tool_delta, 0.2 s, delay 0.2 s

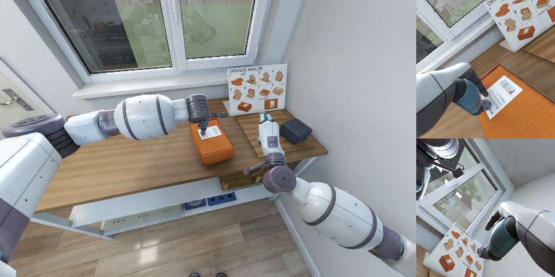R 229 401 452, 13 33 93, -9 -93 34, 31, tips 21 23 153, 22 93 154, 9 54 93. L -29 515 522, 1 100 1, 13 1 -99, 2, tips 21 -43 153, 24 -75 155, 9 -54 93. Base. Head 0 48. Camera 621, 0 74 67, 100 0 0

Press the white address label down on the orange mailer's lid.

R500500501t500499500i500499500m500500500 L484498467500500500511t501509501i499493500m500500500 B500500500
